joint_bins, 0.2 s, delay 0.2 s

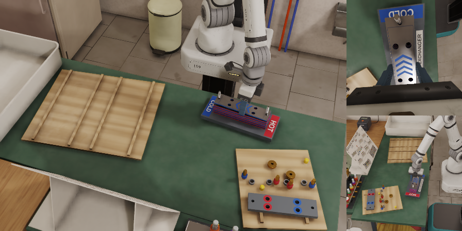R joints -33 17 132 -7 30 135, 388 197 76, 5 -4 -100, -99 12 -5, 54. Torso joints 536. Base. Camera 1456 284 1156, -64 -22 -74, -32 95 0

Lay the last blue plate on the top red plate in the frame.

128 128 128 128 128 128 93 128 128 128 128
